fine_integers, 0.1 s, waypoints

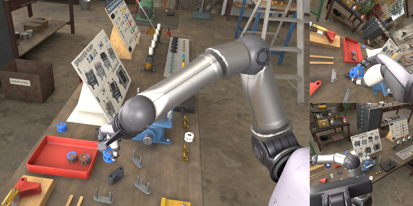R 514 -213 190, 0 0 -100, 41 -91 0, 27, tips 13 19 104, 20 58 105, 5 59 105, -8 36 47. Base. Camera 560 324 677, -23 -82 -52, -97 22 8
51361,-21315,19029,-30717,-6544,-48,2688,1274,1920,10433,2015,5846,10502,503,5889,10478,-814,3551,4740,0,0,0

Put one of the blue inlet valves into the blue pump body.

48817,-27912,19029,-30826,-6124,-6,1332,1383,3530,9996,1906,5057,10320,494,5049,10209,-811,3414,4801,68,56,1
